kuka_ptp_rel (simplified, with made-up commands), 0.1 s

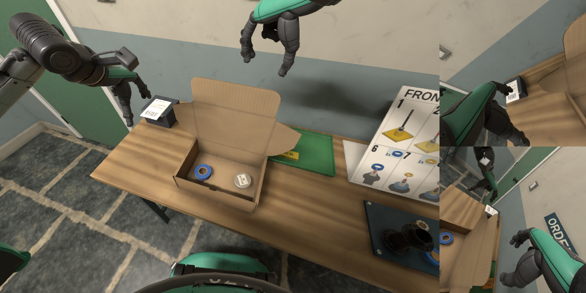R joints 96 46 -62 116 78 -77 14, 479 -58 351, 24 -6 -97, 60 80 9, 64, tips 15 7 124, 24 86 126, 6 86 125, -10 40 66, -22 39 60. L joints 42 62 -22 126 54 -88 41, 482 262 218, 0 0 -100, -100 0 0, 96, tips 15 12 123, 23 -106 124, 6 -106 125, -10 -40 67, -22 -39 60. Torso joints 243. Base. Head 5 45. Camera 134 6 508, 61 6 -79, 8 -100 -1

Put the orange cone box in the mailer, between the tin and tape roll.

R: PTP_REL {A1 -1.52, A2 0.74, A3 -0.76, A4 -1.67, A5 0.24, A6 1.84, A7 -4.26}
R: GRIP(63.6)
